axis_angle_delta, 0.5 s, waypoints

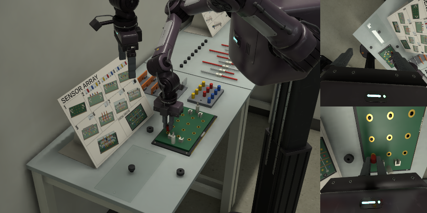R 303 -229 905, 0 0 -100, -71 70 0, 15. L 512 -12 1336, 0 0 -100, 0 -100 0, 110. Base. Camera 764 1111 1967, -25 -79 -56, -95 30 0

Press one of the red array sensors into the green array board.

right position: 0.0 0.1 -0.9; rotation: 0.02 -0.44 -0.90 0.4; gripper: 0.0
left position: 0.0 0.0 0.0; rotation: -0.68 -0.73 -0.08 0.1
base: 0.0 0.0 0.0
